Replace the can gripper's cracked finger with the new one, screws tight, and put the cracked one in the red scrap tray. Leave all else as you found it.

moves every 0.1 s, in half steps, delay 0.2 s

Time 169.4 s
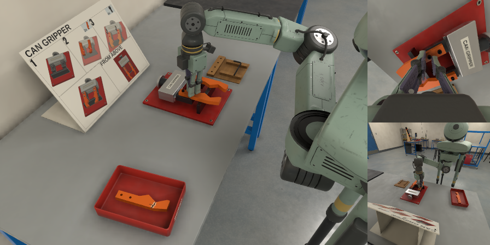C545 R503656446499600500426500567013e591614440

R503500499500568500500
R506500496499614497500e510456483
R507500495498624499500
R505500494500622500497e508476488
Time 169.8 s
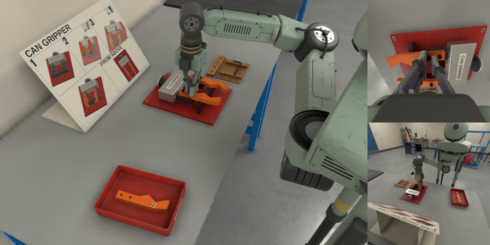C545 R503656446499600500427500568009e592609438

R505500494499622497500e504484491
R503498493499622497500e499494497
R502498492499622497500e499494497
R501498494498624499500e499504502
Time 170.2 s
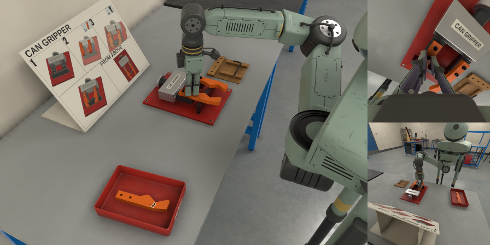C545 R503656445499600500507500600008e593605436

R501498494498606499505
R504498497500524500500
R504498502500436500500
R502502505500388500500e493544519
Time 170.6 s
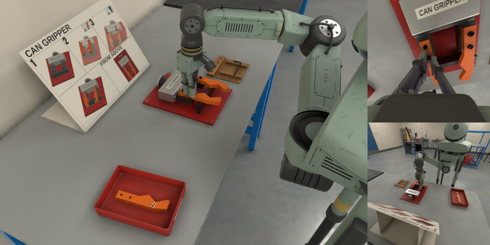C545 R503656444500600500575500567011e593606436

R502502505500380500500
R502500505500378500500e494534513
R499500506500378500500e496506503
R497500505503378499500e495502502
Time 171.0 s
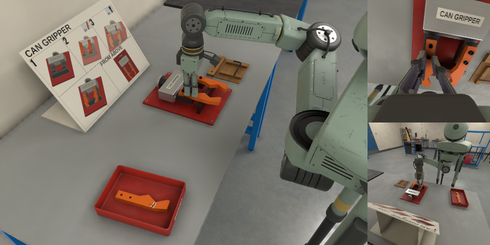C545 R504656445499600499506501600013e592615440

R496500505502378501500e496496500
R496502505500378500500e495502502
R496500505500394500493e497500501
R497500501500476500500e503486495
